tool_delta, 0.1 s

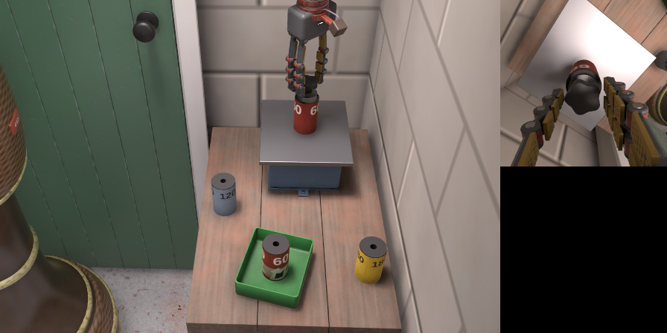R 117 712 1018, 1 100 0, -80 1 -60, 52. Camera 976, -1 69 72, 100 1 0

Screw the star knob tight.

R500500500500500500474
